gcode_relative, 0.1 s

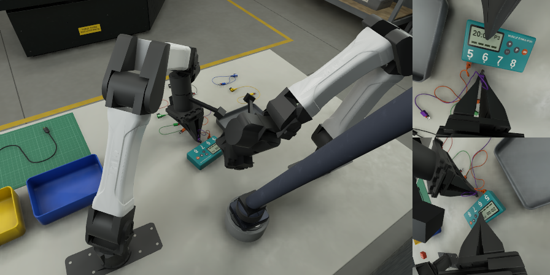R 217 -36 60, 51 34 -79, -18 -86 -48, 0. L 288 -6 16, -20 -5 -98, -30 95 2, 7. Camera -215 253 631, 59 -34 -73, -44 -89 6

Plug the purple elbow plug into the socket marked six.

T1 G91 G1 X-0.3 Y-0.4 Z-7.4 A0.1 B0.1 C-0.3 S0.0
T2 G91 G1 X0.0 Y0.0 Z0.0 A0.0 B0.0 C0.0 S2.3
